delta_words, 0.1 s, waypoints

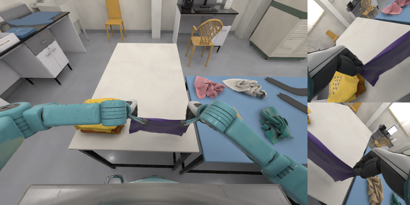R 164 464 268, 0 100 0, 4 0 100, 0, tips 17 42 124, 22 52 126, 4 42 123. L -92 464 279, 0 100 0, -4 0 -100, 0, tips 12 -41 124, 22 -48 125, 5 -50 125. Base. Head 0 52. Camera 1447, 0 79 62, 100 0 0

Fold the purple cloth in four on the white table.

R away 1 tipaway 0t502531482i496476487m500493495 L up 1 away 1 tipaway 0t508466482i495524486m500513493 B500499500 E500500
